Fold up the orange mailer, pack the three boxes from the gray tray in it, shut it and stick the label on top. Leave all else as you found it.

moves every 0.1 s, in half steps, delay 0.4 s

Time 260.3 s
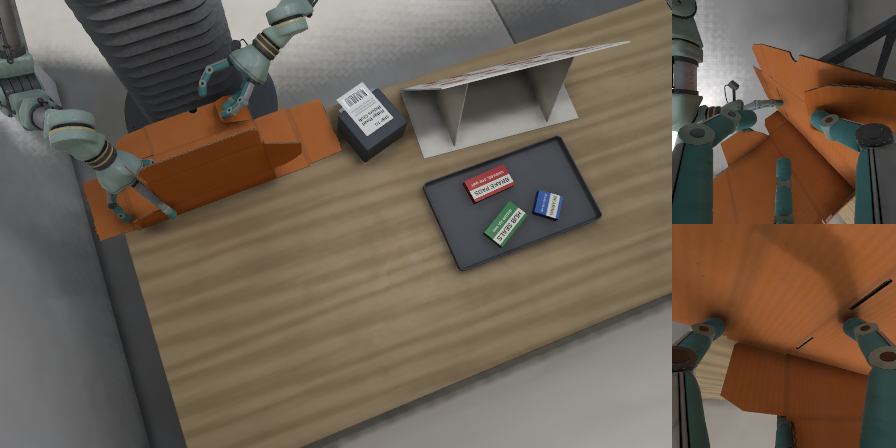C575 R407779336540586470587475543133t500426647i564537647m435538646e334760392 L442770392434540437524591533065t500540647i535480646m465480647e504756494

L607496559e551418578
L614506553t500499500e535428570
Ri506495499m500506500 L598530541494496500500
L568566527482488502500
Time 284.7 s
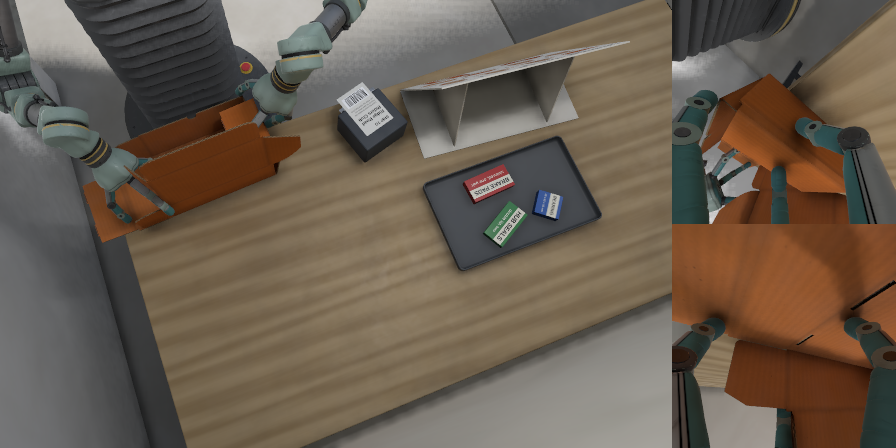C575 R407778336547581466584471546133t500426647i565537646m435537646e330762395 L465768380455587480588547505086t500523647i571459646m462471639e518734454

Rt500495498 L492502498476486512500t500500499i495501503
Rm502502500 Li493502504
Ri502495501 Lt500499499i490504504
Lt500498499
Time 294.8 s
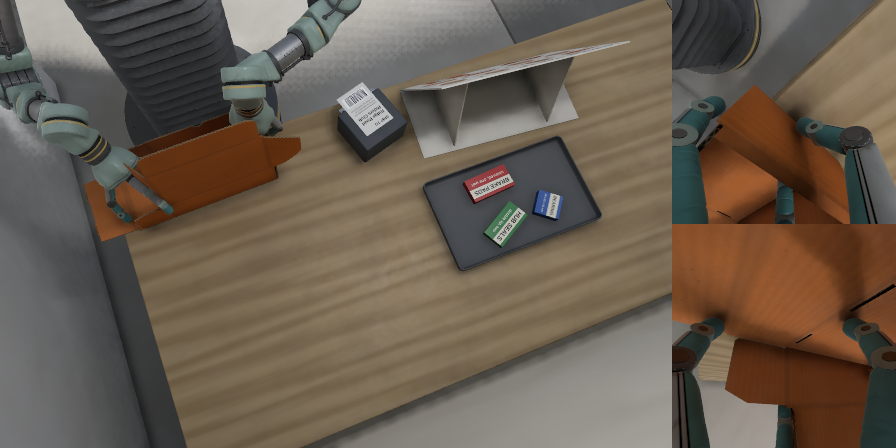C575 R407778336550578462583469546133t500425647i564537646m436538646e330764399 L462780376499600500599501513076t500524647i563461647m464481647e506728430

Ri512491498
Lm501503501
Rt500498499i513491497 Lm509509501
Lm507507503
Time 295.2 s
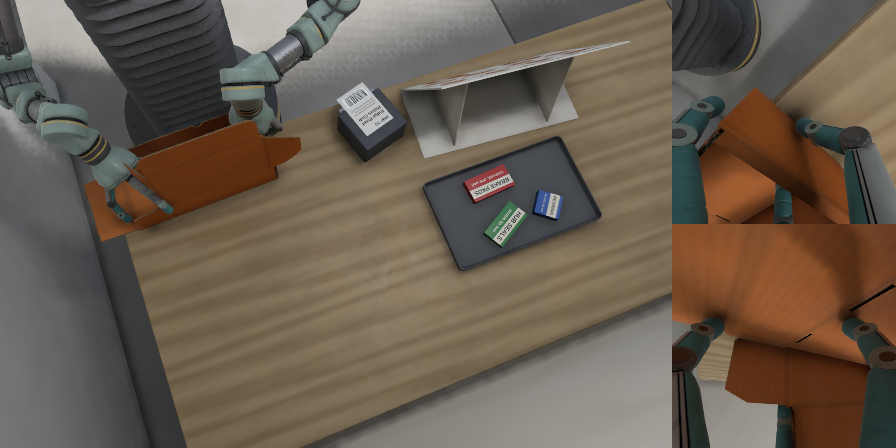C575 R407778336550578463583469546133t500425647i564537647m435538646e330764398 L462780376499600500599501513077t500523646i563461646m464476645e506728430

Lm505504502
Ri513492497 Li496502501m500500502
Rm501500501 Li496503501m498499501
Li497503501
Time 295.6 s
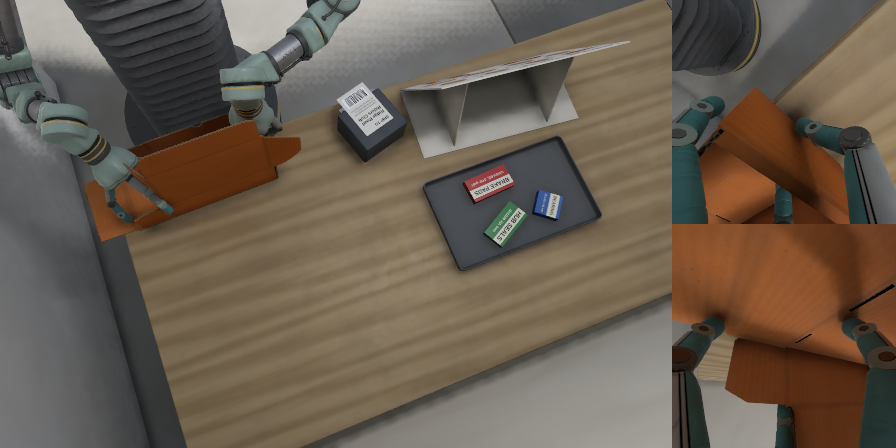C575 R407778336550578463583469546134t500425646i564537647m435538646e330764398 L462780376499600500599501513074t500523646i563461646m467481647e506728430

Li499502501m499501500
Ri514492497m502500500
Rt500499500
Rt500499501m502500500
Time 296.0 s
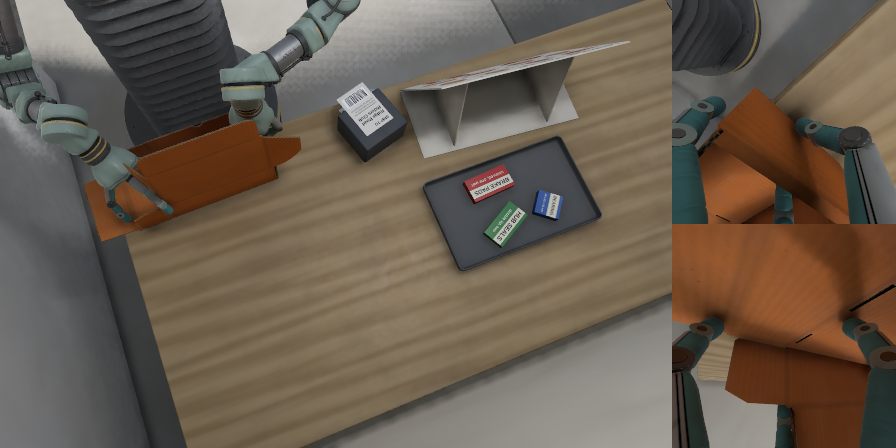C575 R407778336550578462583469546134t500425646i564537647m435538647e330764399 L462780376499600500599501513074t500523646i563463646m467480649e506728430

Rm501500500
hold
Rt500499500
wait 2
Lt500485499m514509498
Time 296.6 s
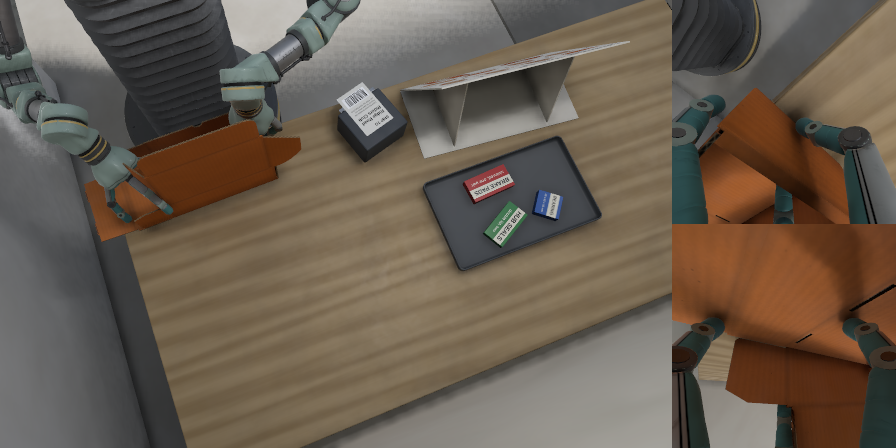C575 R407778336550578462583469546132t500425647i564537647m436537647e330764399 L462780376499600500599500513074t500523646i564463646m467480649e506728430

Ri514492497 Lm513508499
Rm500501500 Lt500485499m510506500
Lt500483496i497503501m499501501
Ri515492496m499501500 Lt500480494i497505502m495499502
Lt500477490i498506502m494499501
Lt500473485i498506502m496501501
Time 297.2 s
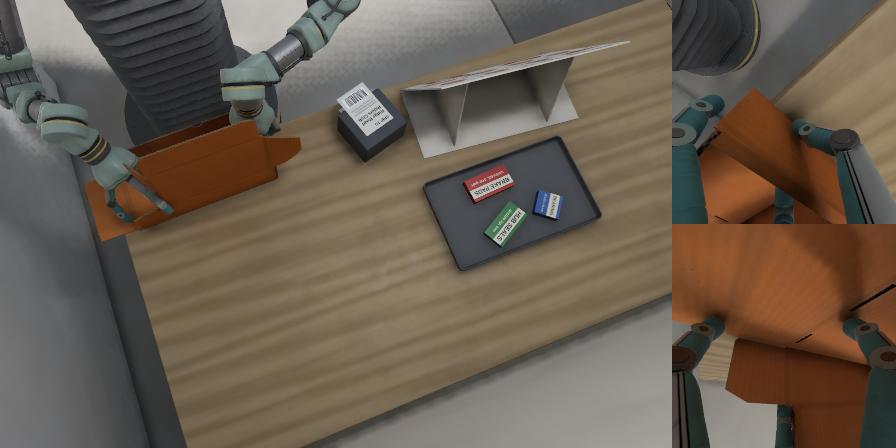C575 R407778336550578462583469546133t500425647i564537647m436537647e330764399 L463780376500600500599500514063t500516649i564461646m476485649e506728430

hold
Rt500500501i515493497m501500500
Lt500493495
Lt500489491
